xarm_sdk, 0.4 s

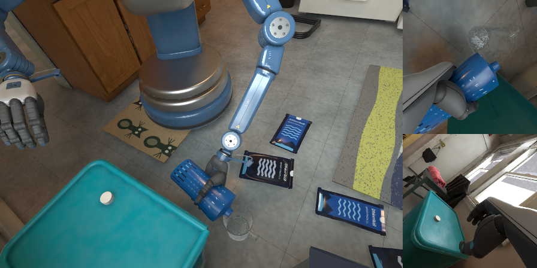R 738 -333 579, 64 10 -76, 62 52 59, 65, tips 22 23 176, 30 109 178, 5 109 178, -18 110 172, -39 113 155. L 824 89 195, 72 -69 0, 0 0 100, 28, tips 23 -42 176, 30 -92 178, 5 -90 178, -18 -90 172, -39 -94 155. Camera 1134 203 1009, -62 -9 -78, 3 99 -14
right.set_servo_cartesian([738.5, -332.8, 579.5, 142.6, 15.8, 118.4])
right.set_gripper_position(406)
right.move_thumb(21.7, 22.9, 176.2)
right.move_index(29.7, 109.3, 178.1)
right.move_middle(5.3, 109.3, 178.2)
right.move_ring(-17.5, 110.3, 172.4)
right.move_little(-38.8, 113.0, 155.3)
left.set_servo_cartesian([823.7, 89.0, 195.0, 90.0, -0.1, 46.0])
left.set_gripper_position(176)
left.move_thumb(23.3, -41.7, 175.6)
left.move_index(29.5, -92.5, 178.4)
left.move_middle(5.3, -90.2, 177.6)
left.move_ring(-17.7, -90.3, 171.5)
left.move_little(-39.4, -93.7, 154.7)

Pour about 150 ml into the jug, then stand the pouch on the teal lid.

right.set_servo_cartesian([738.5, -332.9, 579.5, 142.6, 15.8, 118.4])
right.set_gripper_position(407)
right.move_thumb(21.8, 22.6, 176.2)
right.move_index(29.8, 110.1, 178.1)
right.move_middle(5.3, 109.5, 178.2)
right.move_little(-38.9, 113.1, 155.3)
left.set_servo_cartesian([822.3, 89.4, 187.2, 90.2, -7.8, 46.6])
left.set_gripper_position(84)
left.move_thumb(25.7, -79.8, 161.5)
left.move_index(28.5, -69.2, 170.4)
left.move_middle(5.8, -78.6, 173.4)
left.move_ring(-17.5, -88.1, 170.8)
left.move_little(-39.4, -92.9, 154.6)
